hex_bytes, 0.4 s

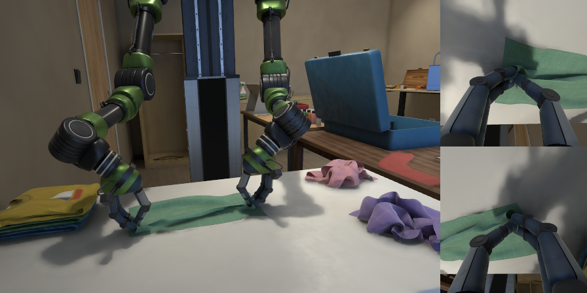R -220 325 609, 11 98 17, -99 11 0, 0, tips 0 -3 144, 12 5 147, -12 5 147. L 73 325 703, -17 98 11, -93 -12 -36, 0, tips 0 7 145, 12 -4 146, -12 -5 146. Base. Camera 1149, -1 24 97, 100 4 0

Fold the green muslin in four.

80B8107FE800800800CB280073481C80089E80E80089F80E8057F57FB800800800CCC8008B9824800761818800750810800800800
